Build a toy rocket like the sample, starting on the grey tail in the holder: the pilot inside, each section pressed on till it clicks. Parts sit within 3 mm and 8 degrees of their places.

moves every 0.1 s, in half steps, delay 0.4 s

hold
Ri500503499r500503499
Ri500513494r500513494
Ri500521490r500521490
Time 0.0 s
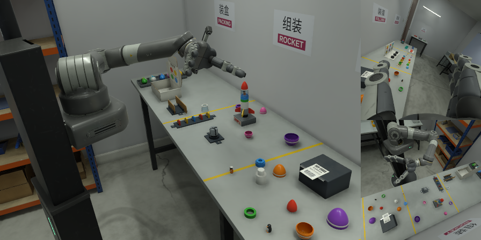C527 R518577486532507406413462468152t500408676i530590678m500590678r470590678e400587573

Ri500528482r500528482
Ri500521485r500521485
Ri500512490r500512490
hold
Ri500508494r500508494
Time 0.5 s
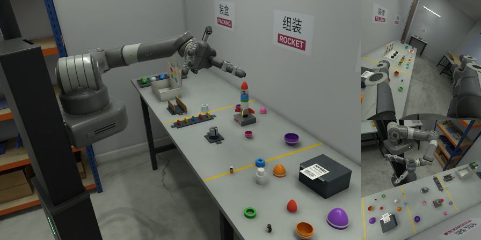C527 R518577486532507405413462468152t500408676i530606671m500590678r470606671e400587573

Rt500501500i500507494m500499500r500507494
R503512503504500501500t500509500m500491500
R506530511510500502500t500512500m500488500
R510546517514500501500t500511500m500489500
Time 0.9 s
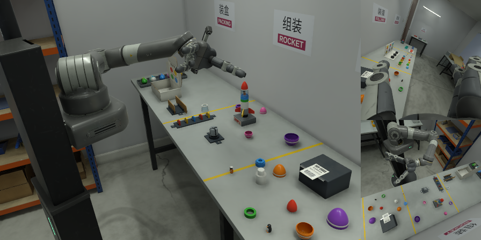C527 R518577486532507405413462468152t500407676i530618663m500590678r470618663e400587573

R513556522517498500500t500509499m500490499
R513558522519498501500t500508499m500489499
R512558524520498504500t500507500m500489500
R511560526520500504500t500507500m500488500
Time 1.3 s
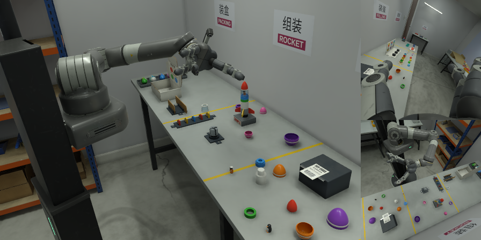C527 R519582488532512406414463466140t500417677i530624657m500580679r470624657e401586573

R509560527521500502500t500507500m500488500
R508558529521500502500t500507500m500488500
R504556532520500504500t500508500m500488500
R504556534520500504500t500508500m500488500
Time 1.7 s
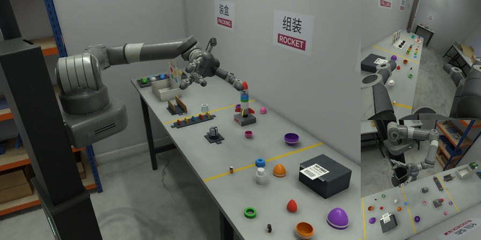C527 R521593492533523408414466461121t500425676i530625657m500569678r470625657e402583574

R501554535521500502500t500509500m500488500
R498552538521500502500t500509500m500488500
R497550540522502504500t500510500m500488500
R496548542522502504500t500510500m500488500
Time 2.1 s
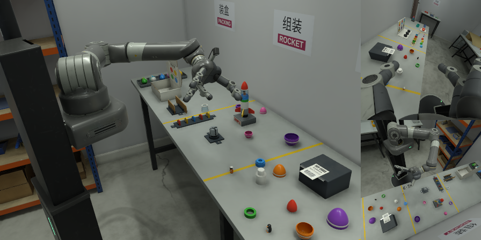C527 R523608500532538413415471456097t500433676i530625657m500553678r470625657e403580574

R496548543520502504500t500510500m500488500e504474501
R492546546520502504500t500510500m500488500
R490542548520502504500t500511500m500488500
R489542549521502502500t500512500m500488500
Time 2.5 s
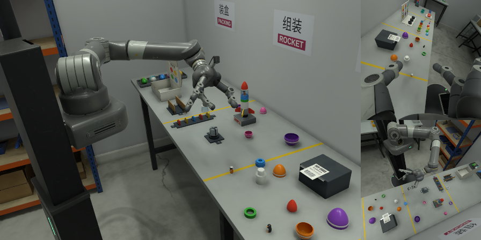C527 R522620509530552420415477453074t500443676i530625657m500540678r470625657e404576575

R488538551521504502500t500512500m500488500
R486536552522504504500t500513500m500495500
R486534552521504506500t500513500m500494500
R486532552519504506500t500513500m500497500
